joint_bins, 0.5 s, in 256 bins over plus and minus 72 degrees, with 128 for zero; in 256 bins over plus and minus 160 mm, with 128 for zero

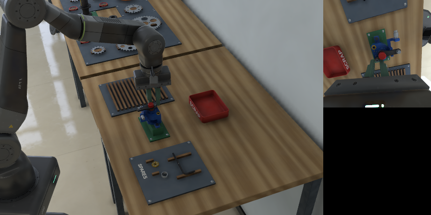R joints -34 31 81 0 68 -72, 507 219 82, 0 0 -100, -96 -28 0, 14. Torso joints 369. Base. Camera 662 -853 941, -9 77 -63, 100 8 -5

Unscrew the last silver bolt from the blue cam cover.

129 129 126 128 129 231 33 128 128 128 128
